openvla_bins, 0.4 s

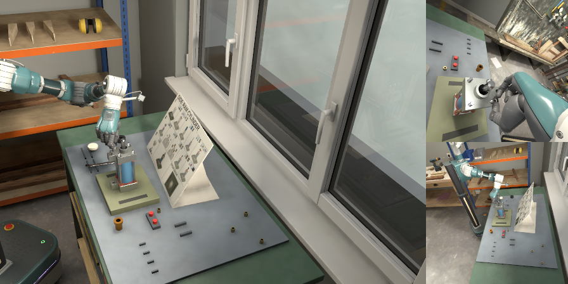R -367 16 1593, -6 83 55, -12 54 -83, 3, tips 18 33 106, 19 58 108, 6 45 66, -10 42 59, -22 41 54. Base. Camera 1920, 6 -83 -56

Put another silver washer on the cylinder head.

128 133 131 128 128 128 0 128 128 128 128 128 128 128 128 128 128 128 128 128 128 128 128 128 128
